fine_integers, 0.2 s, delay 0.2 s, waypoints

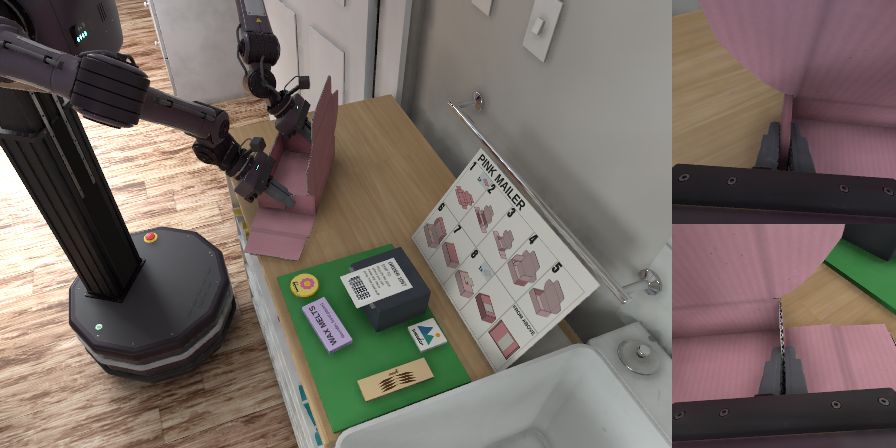R 542 -83 39, 76 0 -65, 1 -100 0, 2. L 566 126 43, 68 1 -74, 2 -100 1, 9. Base. Camera 809 -890 885, -13 66 -74, 98 20 0
54195,-8306,3863,-28472,-71,-13221,248,56561,12628,4274,-29269,-256,-11403,935,0,0,0

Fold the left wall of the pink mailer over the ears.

53992,-8290,3378,-28409,-411,-13279,70,56509,12731,1534,-29242,-131,-11233,717,0,4,-2
